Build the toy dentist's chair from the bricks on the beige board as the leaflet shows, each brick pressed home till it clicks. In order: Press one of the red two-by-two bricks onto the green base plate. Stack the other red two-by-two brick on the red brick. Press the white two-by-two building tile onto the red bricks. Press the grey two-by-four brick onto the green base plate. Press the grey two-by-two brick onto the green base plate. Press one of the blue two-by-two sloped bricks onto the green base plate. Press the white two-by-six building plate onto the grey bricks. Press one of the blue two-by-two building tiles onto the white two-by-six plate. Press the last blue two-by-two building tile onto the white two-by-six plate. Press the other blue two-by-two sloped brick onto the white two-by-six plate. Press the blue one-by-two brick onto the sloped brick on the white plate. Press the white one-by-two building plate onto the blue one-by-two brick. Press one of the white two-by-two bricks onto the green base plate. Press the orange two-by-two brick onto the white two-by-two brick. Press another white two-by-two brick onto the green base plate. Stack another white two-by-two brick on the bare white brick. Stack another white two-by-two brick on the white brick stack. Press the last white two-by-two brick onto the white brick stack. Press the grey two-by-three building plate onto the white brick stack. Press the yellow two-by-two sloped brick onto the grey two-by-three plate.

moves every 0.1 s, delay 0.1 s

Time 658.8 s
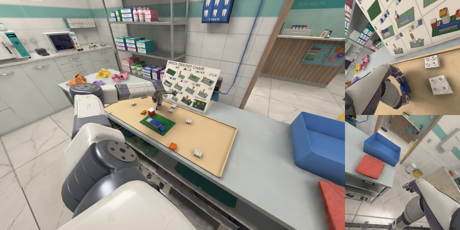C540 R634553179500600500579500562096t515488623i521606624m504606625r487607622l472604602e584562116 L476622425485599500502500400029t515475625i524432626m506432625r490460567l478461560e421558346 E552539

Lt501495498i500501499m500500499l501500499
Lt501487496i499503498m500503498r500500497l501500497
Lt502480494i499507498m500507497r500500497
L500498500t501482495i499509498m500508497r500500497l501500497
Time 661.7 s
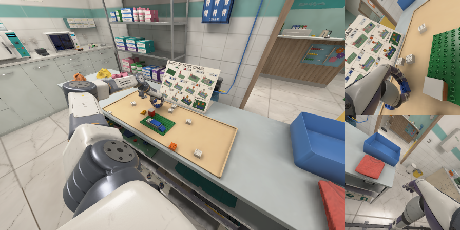C540 R634553179500600500579500562096t515488623i521606624m504606625r487607622l472604602e584562116 L474619425499599515400500492026t515473624i524432625m506432625r490458556l478458551e421558346 E552539

L499504500500527500500
L499505500500518500500
L500506500
L500505500
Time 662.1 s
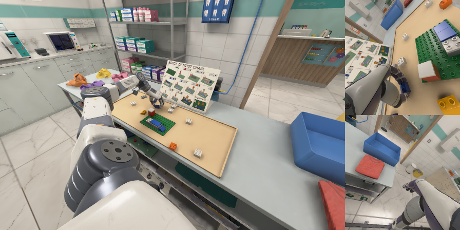C540 R634553179500600500579500562096t515488623i521606624m504606625r487607622l472604602e584562115 L473621425504599514403501523026t515473624i524432625m506432625r490458556l478458551e428564350 E552539

hold
hold
hold
L499499500500506501500
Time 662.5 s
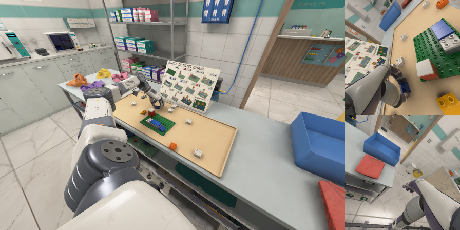C540 R634553180500600500579500562096t515488623i521606624m504606625r487607622l472604602e584562116 L474622425504599514403500523026t515473624i524432625m506432625r490458556l478458551e429564350 E552539

L499498500500511501500t503482495i498509498r500499500
L499499501500515500500
L499500501500516500500
L500501500500515500500
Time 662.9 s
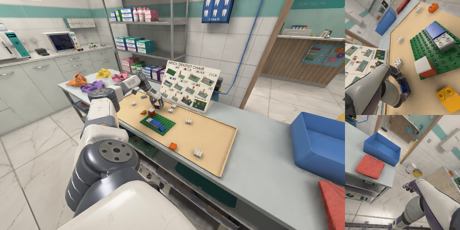C540 R634553179500600500579500562096t515488623i521606624m504606625r487607622l472604602e584562116 L473622425506599514409500540026t516473624i523432625m506432625r490457556l478458551e436567353 E552539

L500501500500512500500
L500501500500508500500
hold
hold
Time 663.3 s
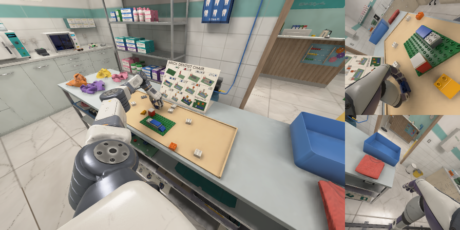C540 R634553179500600500579500562096t515488623i521606624m504606625r487607622l472604602e584562115 L473622425508599513414500551026t516473624i523432625m506432625r490457556l478458551e442568355 E552539

hold
Lt500491498i500505499m500504499
L500498500t499500500i500501500m500501500
L500493500t500502500i500498500m500498500
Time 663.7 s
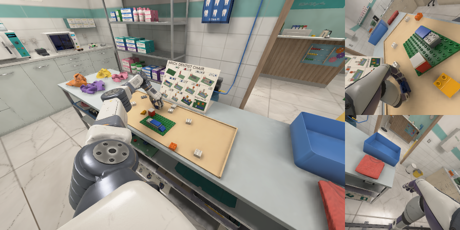C540 R634553179500600500579500562096t515488623i521606624m504606625r487607622l472604602e584562116 L473622425508599513414500551028t516475624i524432625m506432625r490457556l478458551e442568355 E552539

L499489500500498500500t500504500i500496500m500496500e494492500
L500490500499488501500t500507500i500492500m500492500r500501502l500501501
L500494500499477501500t500503500i500497500m500497500r500502504
L500497500499471500500t499504500i500497500m500496500r500501503l501502505
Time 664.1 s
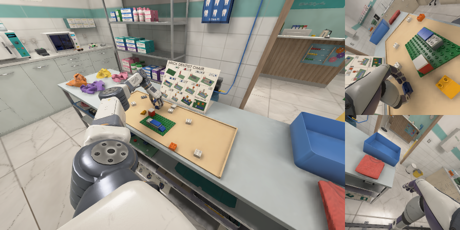C540 R634553179500600500579500562096t515488623i521606624m504606625r487607622l472604602e584562115 L473619425505599513407499538040t516480624i523425626m506425625r490459558l478459551e435565353 E552539

L500497499499470499500r500502504l501501503
L501496500498469499500r500501505l501501506
L501496500498469500500
L501496500499469500500r500499503l500501504
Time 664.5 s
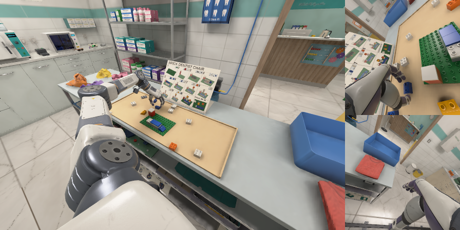C540 R634553179500600500579500562096t515488623i521606624m504606625r487607622l472604602e584562115 L473617425499599512400500496043t515482624i524424625m506424625r490460564l479461558e422558347 E552539

L500497500500470499500r500500502l500500502
L500496500499470499500
L500496500499470499500
L501497501499470499500
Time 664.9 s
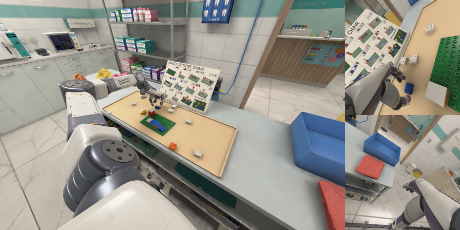C540 R634553179500600500579500562096t515488623i521606624m504606625r487607622l472604602e584562116 L473616425495599509410500456044t515482624i524424625m506423625r490460566l479461560e416551342 E552539

L500497501499470499500
L500496500499469499500
L501496500499470499500e497495497
L501496500499469498500
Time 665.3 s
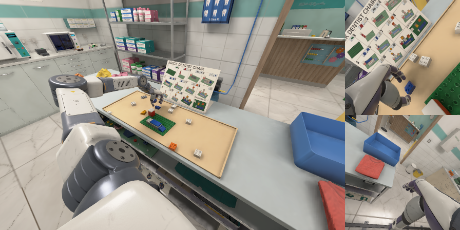C540 R634553179500600500579500562096t515488623i521606624m504606625r487607622l472604602e584562115 L473615425493600506432500427044t515482624i524424625m506423625r490460566l479461560e414547340 E552539

L501496501499470498500
L500497501499470499500
L500497501500469499500
L500496501500469499500
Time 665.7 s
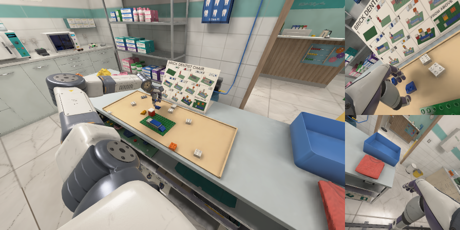C540 R634553179500600500579500562096t515488623i521606624m504606625r487607622l472604602e584562116 L473613425494600502466499406044t515482624i524424625m506423625r490460566l479461560e415548341 E552539

L500496501500469499500
L500496501500469498500
L500497500500469498500
L500497500500470499500
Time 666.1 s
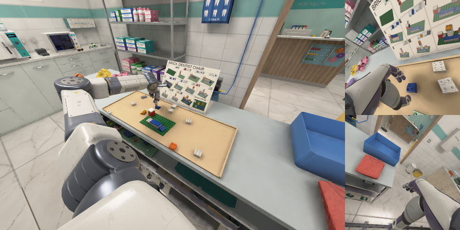C540 R634553179500600500579500562096t515488623i521606624m504606625r487607622l472604602e584562115 L473612425496600500509500400044t515482624i524424625m506423625r490460566l479461560e418553344 E552539

L501497500500470499500
L500497500500470499500
L500497500501470499500
L500497500501470500500
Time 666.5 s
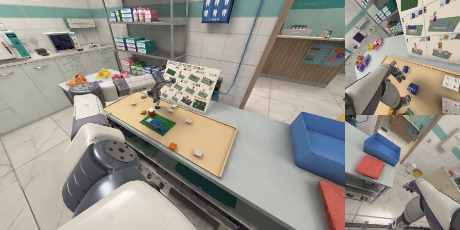C540 R634553179500600500579500562096t515488623i521606624m504606625r487607622l472604602e584562115 L473610425499600499548500412044t515482624i524424625m506423625r490460566l479461560e424560348 E552539

L500497500500470500500
L500498500500470499500
L501498500501471499500
L501499499501481500500
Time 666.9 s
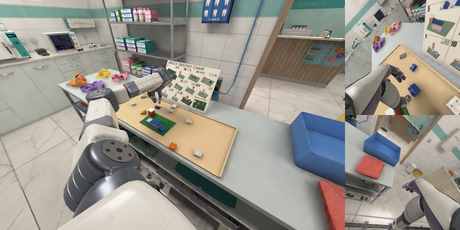C540 R634553179500600500579500562096t515488623i521606624m504606625r487607622l472604602e584562115 L473609425500600500580500440044t515482624i524424625m506423625r490460566l479461560e434568352 E552539

hold
hold
hold
L500514501499499500500
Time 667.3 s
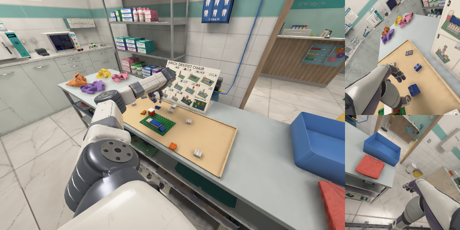C540 R634553180500600500579500562096t515488623i521606624m504606625r487607622l472604602e584562116 L473609425500600500586500449044t515482624i524424625m506423625r490460566l479461560e436569353 E552539

L501528502499497500500e503504500
L501533501e503506500
L500525501
L500516500
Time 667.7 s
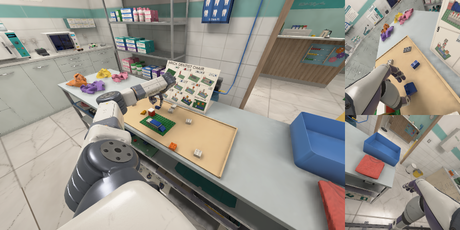C540 R634553179500600500579500562096t515488623i521606624m504606625r487607622l472604602e584562115 L473618425500600499588500452044t515482624i524424625m506423625r490460566l479461560e437571353 E552539

L500510500
hold
hold
hold
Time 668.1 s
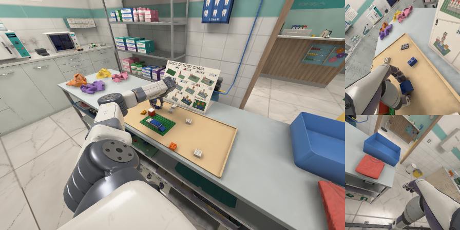C540 R634553179500600500579500562096t515488623i521606624m504606625r487607622l472604602e584562115 L473622425500600499587500452044t515482624i524424625m506423625r490460566l479461560e438572353 E552539

Lt500488500i500512500m500512500
hold
Lt500489500i500509500m500512500
Lt500499499i500502499m500501499
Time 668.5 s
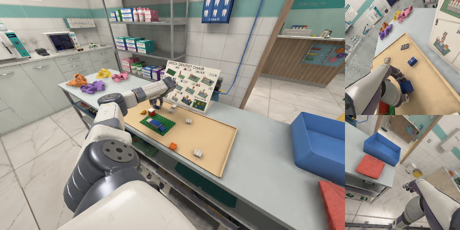C540 R634553179500600500579500562096t515488623i521606624m504606625r487607622l472604602e584562116 L473622425500600500587500452028t515476625i524433626m507432626r490460566l479461560e438572353 E552539

Lt501485496i499508498m499506497r500500499l500500499
Lt503471490i498514495m499513494r500500497l501500497
Lt504463484i497519493m499517492
Lr500500497l501499497
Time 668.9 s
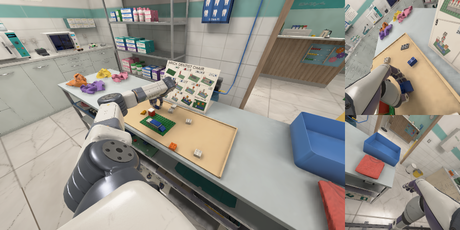C540 R634553179500600500579500562096t515488623i521606624m504606625r487607622l472604602e584562115 L473622425500600499587500452026t515474624i523434625m506433625r490460563l479461557e438572353 E552539

L500497500t505464485i498520493m499518492r500500497
L500492500l500500498
L499481496t504464485r500500497l500500498
L498468490t504465486i497519494m500517493l500500498
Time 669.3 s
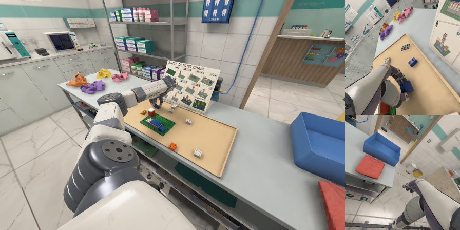C540 R634553179500600500579500562096t515488623i521606624m504606625r487607622l472604602e584562115 L473617424500600500588500452025t515474624i524434625m506433625r490460560l479460554e437571353 E552539

L498468488t504466487i497518494r500499497l500499498
L498481492t504468487m500516493l500499498
L500495498500500500500t504469488i497517494m499516494l500499498
Lm499515494r500499499
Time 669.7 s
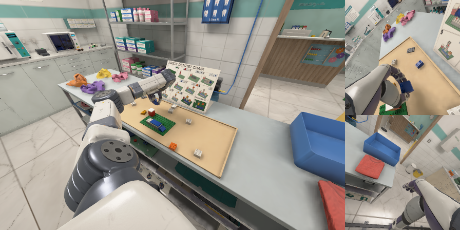C540 R634553180500600500579500562096t515488623i521606624m504606625r487607622l472604602e584562116 L473610422500600500587500452026t515474624i524434625m507433625r490459557l478459552e434568353 E552539

Lt504470489i498517495l500499499
L499499500500502500500
L499494497500512500500i498516495r499499499
L498488494500523500500
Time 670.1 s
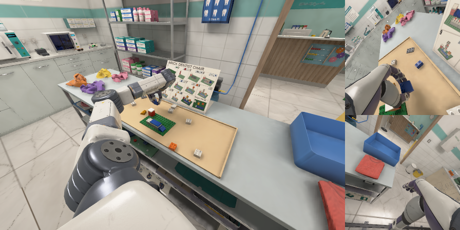C540 R634553179500600500579500562096t515488623i521606624m504606625r487607622l472604602e584562115 L473610422500600500585500447026t515474624i525434626m507433625r490458557l478458551e433567352 E552539

L496486486501529499500t503471490m498514495r500498499
L494487479501530499500t503472490
L494491473500530499500
L494495471500531499500
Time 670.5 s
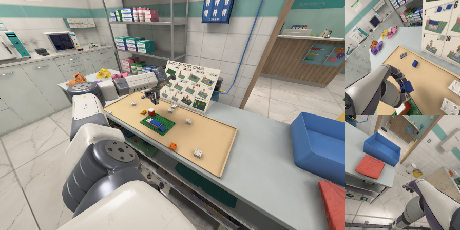C540 R634553179500600500579500562096t515488623i521606624m504606625r487607622l472604602e584562116 L471605415500600501557501418026t515474624i524434626m506433625r490457556l478458551e418552344 E552539

L494498471500531499500e469454466
L494500471500531499500e474459465
L493502471500530498500e478466465
L493504471499530498500
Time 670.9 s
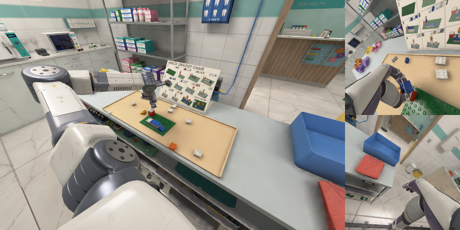C540 R634553179500600500579500562096t515488623i521606624m504606625r487607622l472604602e584562116 L469605403501600501517501402026t515474624i524434626m506433625r490457556l478458551e407535330 E552539

L493505472499531498500
L494506473500531499500
L494508473500530499500
L494510474500530499500
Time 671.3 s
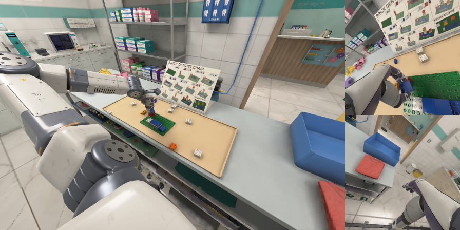C540 R634553179500600500579500562096t515488623i521606624m504606625r487607622l472604602e584562116 L466607392502600500475500403026t515474624i524434626m506433625r490457556l478458551e402526318 E552539

L495511480499530499500e497489486
L496509488500528499500e494501491
L498506495500519499500e493509495
L499503499500509499500
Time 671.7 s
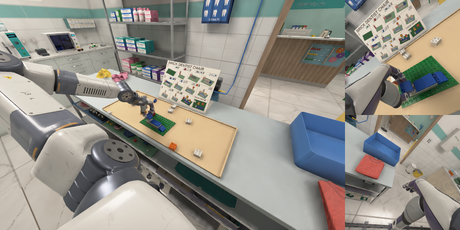C540 R634553179500600500579500562096t515488623i521606624m504606625r487607622l472604602e584562115 L465611386503600499443501418026t515474624i524434626m506433625r490457556l478458551e399525313 E552539

hold
L501500500
hold
hold
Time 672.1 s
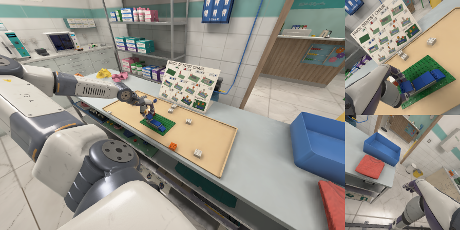C540 R634553179500600500579500562096t515488623i521606624m504606625r487607622l472604602e584562116 L465611386504600498441501419026t515474624i524434626m506433625r490457556l478458551e399525313 E552539

L500504499501501500500
L501508498
L502508499501500501500
L502504500
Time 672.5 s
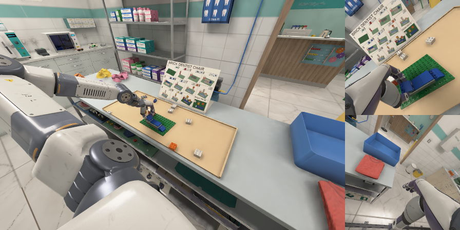C540 R634553179500600500579500562096t515488623i521606624m504606625r487607622l472604602e584562116 L465613385503600499441501420026t515474624i524434626m506433625r490457556l478458551e400525314 E552539

L502501500501501500500
L502501499500503500500
L501501499500500500500
L500501498500497500500
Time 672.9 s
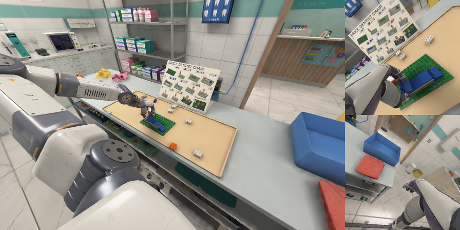C540 R634553180500600500579500562096t515488623i521606624m504606625r487607622l472604602e584562116 L466613385503600500440501420026t515474624i524434626m506434625r490457556l478458551e400525315 E552539

L498501498500498500500e503494500
L498501499500502500500e501498500
L498501501e501499501
L499501502500500500500e502499502
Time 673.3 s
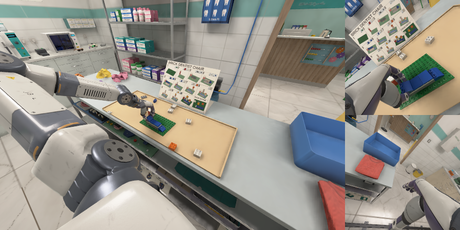C540 R634553180500600500579500562096t515488623i521606624m504606625r487607622l472604602e584562116 L465613385503600500440502420026t516474624i524434626m506433625r490457556l478458551e400524314 E552539

Le502498502
L500502501
L500508500t502471490
L499513499
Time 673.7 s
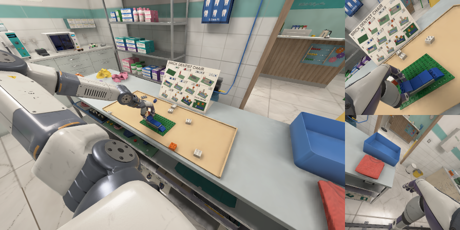C540 R634553180500600500579500562096t515488623i521606624m504606625r487607622l472604602e584562116 L465614385503600500440502420026t515474624i524434626m506434625r490457556l478458551e401524315 E552539

L499513499
hold
Lt503469489i498517495m500515494
Lt504467487i497518494m500516493
Lt504466487i497519494m500517493
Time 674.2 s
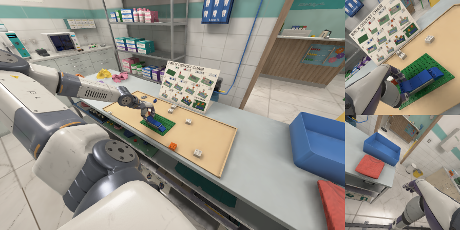C539 R634553180500600500579500562096t515488623i521606624m504606625r487607622l472604602e584562116 L465615386503600501441503420025t515474624i524434626m506434625r490457556l478458551e401524316 E552539

L499508500t501482495i499510497m499509497
L499504500t500501500i501500500m499500500
L499502500t500502500i500498500m499498500
L499501500t500504500i500496500m500496500
Lt500507500i500492500m500492500r500501502l500501501
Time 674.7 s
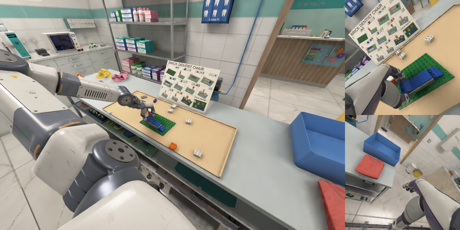C540 R634553179500600500579500562096t515488623i521606624m504606625r487607622l472604602e584562115 L465615385503600500440502420030t515476624i524431626m506431625r490457556l478458551e401523315 E552539

Lr500504504l501502505
L500496500t500503500i500496500m501496500r500501505l500501503
L500492500r500501503l501501505
L500486503500494500500r500499504l500501504
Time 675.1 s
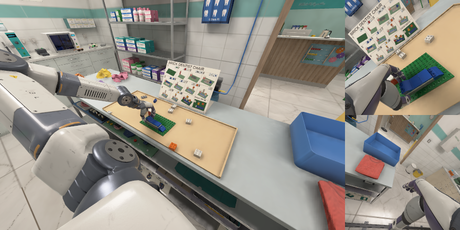C540 R634553179500600500579500562096t515488623i521606624m504606625r487607622l472604602e584562116 L465614385503600500440502420043t515482624i524424626m506424625r490459560l478460555e401523314 E552539

L501479508499484500500
L501476517500476500500t500496501i500506500m500505500r500501504l500501503
L501478528500472501500r500501503
L501484536500470501500t500496500i500506500m500505500
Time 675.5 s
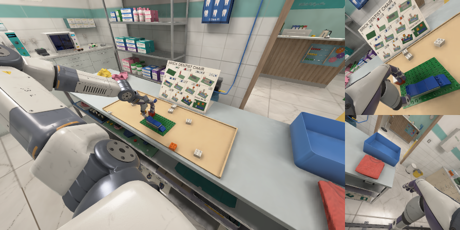C540 R634553180500600500579500562096t515488623i521606624m504606625r487607622l472604602e584562116 L465606389503600500460501408038t515480624i524428626m507427625r490459565l478461559e403520316 E552539

L501490540500470500500t500495500m500504500
L501494542500470500500t500493499i499504499m500503499l501500499
L502496542500470501500t500497500i500501500m500502500l501500500
L502498542500470501500
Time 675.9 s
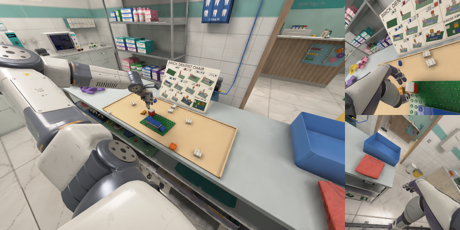C540 R634553179500600500579500562096t515488623i521606624m504606625r487607622l472604602e584562115 L466602405502600500500500400026t515474624i524433625m507432625r490460566l479461560e408529328 E552539

L502501541500471501500i500499500
L502503541500471501500
L502504542500471501500
L501505542500471501500
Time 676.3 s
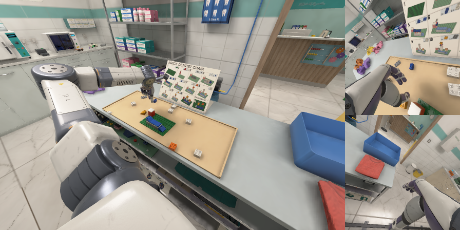C540 R634553179500600500579500562096t515488623i521606624m504606625r487607622l472604602e584562116 L466602422501600501540500408027t515474624i524432625m507432625r490460566l479461560e417548342 E552539

L501507541500470501500
L502509540500470501500
L503511540500470501500
L503511536500471501500
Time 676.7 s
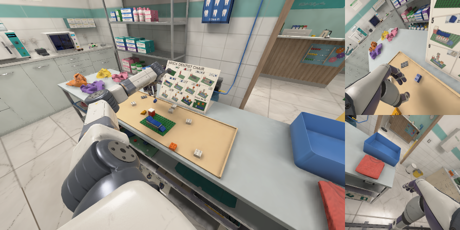C540 R634553179500600500579500562096t515488623i521606624m504606625r487607622l472604602e584562115 L466604438501600500574499432027t515474624i524432625m507432625r490460566l479461560e441573354 E552539

L503511527500472501500
L503509517500477502500
L502504508501487502500
hold
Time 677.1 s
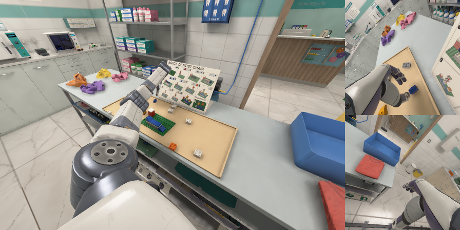C540 R634553179500600500579500562096t515488623i521606624m504606625r487607622l472604602e584562115 L467609447501600499593499462027t515474624i524432625m507432625r490460566l479461560e464571359 E552539

hold
hold
L500500501500500500500
hold
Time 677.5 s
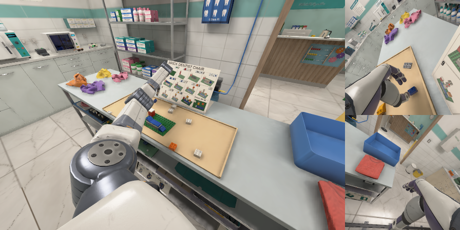C540 R634553179500600500579500562096t515488623i521606624m504606625r487607622l472604602e584562115 L467609448500600500593500463027t515474624i524432625m507432625r490460566l479461560e465571359 E552539

L501505500
L500518500
L499528500500499500500
L499529500
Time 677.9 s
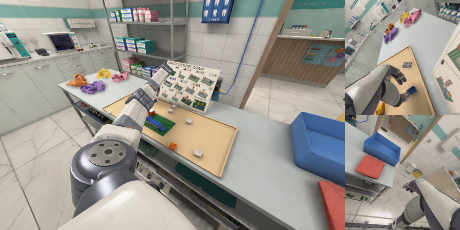C540 R634553180500600500579500562096t515488623i521606624m504606625r487607622l472604602e584562116 L467613448500600500593500464027t515474624i524432625m507432625r490460566l479461560e465573359 E552539

L500523500
L501515500
L500508500
L500503500
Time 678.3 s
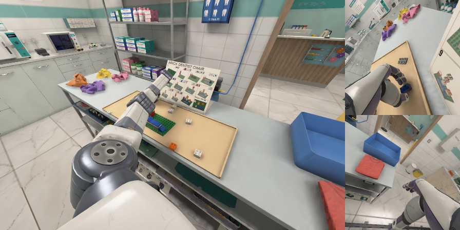C540 R634553179500600500579500562096t515488623i521606624m504606625r487607622l472604602e584562115 L467621448500600500594500465027t515474624i524432625m507432625r490460566l479461560e466575359 E552539

hold
Lt500496500i500503500m500503500
Lt500495500i500505500m500505500
Lt500495500m500505500
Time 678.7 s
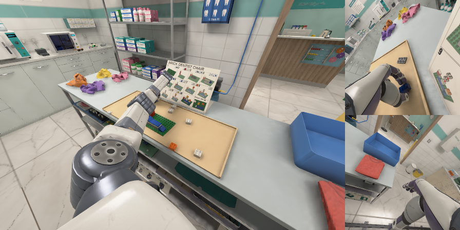C540 R634553179500600500579500562096t515488623i521606624m504606625r487607622l472604602e584562115 L467622448500600500594500465021t515471625i524435625m507435625r490460566l479461560e466575359 E552539

Lt500495500i500505500m500505500
Lt500495500i500505500m500505500
Lt500495500i500505500m500505500
Lt500497499i500501499m500501499
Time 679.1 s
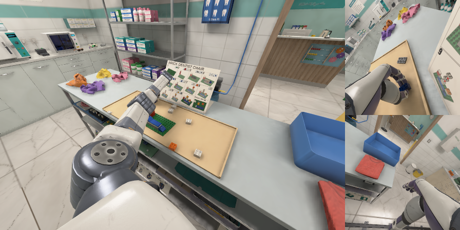C540 R634553179500600500579500562096t515488623i521606624m504606625r487607622l472604602e584562115 L467622448500600500594500465013t515467625i524439626m507439626r490460566l479461560e466575359 E552539

Lt501488496i499505498m499505497r500500498l500499498
Lt502480492i498508496m499508495r500500497l500500497
Lt502478491i498510496m499510495
Li498511496m499511495r500500497l501500497
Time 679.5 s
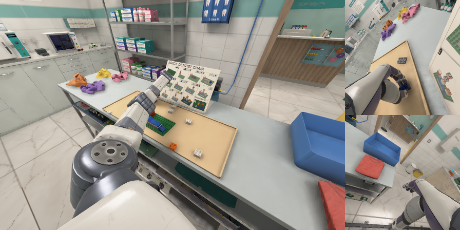C540 R634553179500600500579500562096t515488623i521606624m504606625r487607622l472604602e584562115 L467622448500600500593500465011t516465624i523439625m506440625r490460564l479461558e466575359 E552539

L500496500r500500497
L500489499l501499498
L500476494r500500497l500500498
L499466488
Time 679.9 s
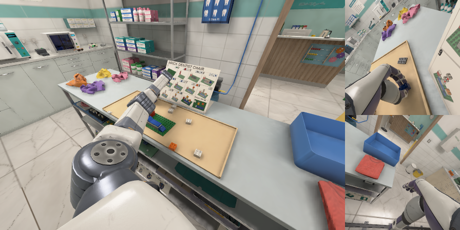C540 R634553179500600500579500562096t515488623i521606624m504606625r487607622l472604602e584562115 L467619447500600500594500465010t515465624i523439625m506440625r491460561l480460555e464575358 E552539

L499472489r499499497l500500498e480495499
L499486494
hold
Lm500510496r500499499l500499499
